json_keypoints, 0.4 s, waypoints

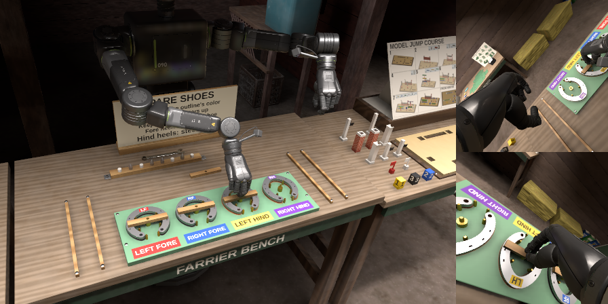R 563 85 59, 3 1 -100, 100 -4 3, 0, tips 14 40 124, 23 50 125, 7 49 125, -10 41 64, -21 39 58. L 519 366 303, 0 -1 -100, -94 34 -1, 19, tips 17 -23 106, 17 -71 108, 6 -44 74, -10 -40 66, -22 -39 59. Base. Camera 1396 -404 920, -72 37 -59, 40 91 7
{"right": {"points": [559.6, 83.5, 178.6, 553.0, 84.9, 58.4, 572.9, 84.1, 58.9], "thumb": [14.5, 39.6, 124.4], "index": [23.4, 50.5, 125.5], "middle": [6.6, 49.4, 124.8], "ring": [-9.6, 40.9, 63.8], "little": [-21.3, 39.1, 57.8]}, "left": {"points": [518.9, 366.4, 423.2, 501.1, 372.4, 303.1, 537.7, 359.1, 303.3], "thumb": [16.7, -23.2, 106.5], "index": [16.9, -70.7, 107.7], "middle": [6.3, -43.7, 73.8], "ring": [-9.7, -40.1, 66.0], "little": [-21.5, -39.4, 59.3]}, "base": [0.0, 0.0, 0.000]}

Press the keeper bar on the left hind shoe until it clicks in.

{"right": {"points": [561.5, 83.2, 172.2, 551.5, 83.2, 52.2, 571.5, 82.4, 52.2], "thumb": [15.6, 46.5, 122.6], "index": [22.6, 47.4, 124.2], "middle": [6.3, 47.8, 124.0], "ring": [-9.6, 40.7, 63.2], "little": [-21.2, 40.1, 57.2]}, "left": {"points": [523.6, 367.1, 421.3, 505.1, 373.3, 301.3, 542.4, 359.8, 301.4], "thumb": [16.4, -22.6, 107.3], "index": [16.9, -70.8, 107.8], "middle": [6.3, -43.8, 73.9], "ring": [-9.7, -40.2, 65.5], "little": [-21.3, -39.3, 58.9]}}
